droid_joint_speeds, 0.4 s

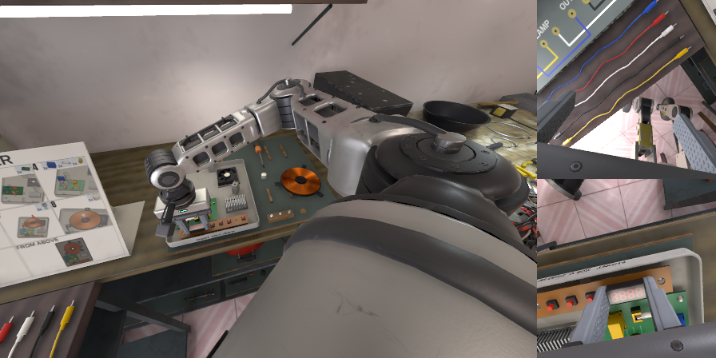R joints 82 40 -101 109 79 -77 107, 399 -143 851, 0 0 -100, 60 80 0, 39. L joints -29 129 35 107 122 -80 35, 402 295 1081, 0 0 -100, 0 -100 0, 110. Torso joints 410. Base. Head -52 45. Camera 89 -64 1286, 44 -56 -71, -79 -62 0

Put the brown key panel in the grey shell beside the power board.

[0.02, 0.01, 0.02, 0.05, 0.02, -0.04, 0.03, 0.68, 0.01, -0.01, 0.00, 0.01, 0.00, 0.00, 0.00, 0.00, 0.001, 0.000, 0.000, 0.000, 0.00, 0.00]
